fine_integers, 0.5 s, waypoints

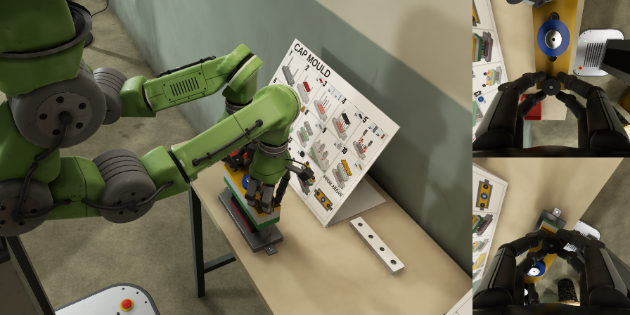R 445 -198 141, 0 0 -100, -87 -49 0, 15, tips 18 -15 146, 18 16 146, -18 17 146, -18 -15 146. L 449 -57 142, 0 0 -100, -100 2 0, 16, tips 18 16 147, 18 -16 147, -18 -16 146, -18 15 147. Base. Camera 35 -767 920, 37 63 -68, 87 -48 2
44511,-19770,14114,27052,-15911,-35,1519,1832,-1496,14642,1842,1623,14647,-1842,1650,14617,-1842,-1508,14618,44925,-5681,14195,-21949,22471,-18,1569,1842,1570,14676,1842,-1599,14657,-1842,-1559,14645,-1842,1549,14669,0,0,0

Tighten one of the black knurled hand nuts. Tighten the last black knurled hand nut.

44450,-19767,14147,26063,-17477,-11,0,1843,-42,14069,1842,-353,13797,-1842,-338,13855,-1842,469,13795,44974,-5728,14248,-20622,23696,39,0,1844,180,14142,1842,325,13867,-1842,292,13894,-1842,-330,13906,2,2,-2
